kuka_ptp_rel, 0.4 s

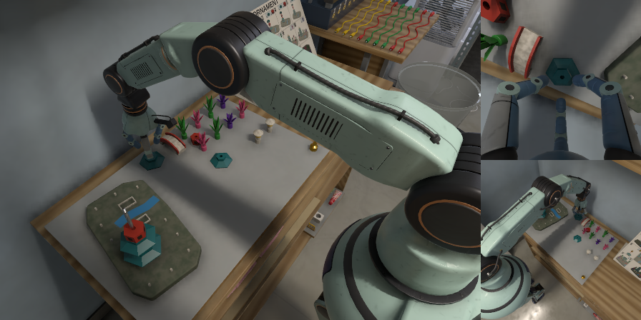R joints -3 69 51 -3 53 -83, 687 22 833, 6 -3 -100, 6 100 -3, 44, tips 0 -30 146, 26 15 146, -26 15 146. Torso joints 322. Base. Camera 73 374 1516, 40 -52 -75, -79 -61 0

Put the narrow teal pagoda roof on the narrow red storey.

PTP_REL {A1 0.00, A2 3.17, A3 -1.76, A4 -0.06, A5 -1.43, A6 0.09}
GRIP(44.2)
